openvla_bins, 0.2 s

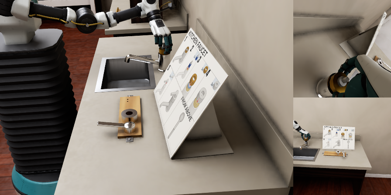R 82 -225 1381, 5 86 50, 41 44 -80, 44, tips 14 14 124, 24 73 126, 6 73 125, -10 42 56, -22 41 51. Base. Camera 608, -4 -86 -50

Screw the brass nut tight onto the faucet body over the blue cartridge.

128 128 128 126 83 102 126 127 122 128 128 132 128 128 132 128 128 128 128 128 128 128 128 128 128
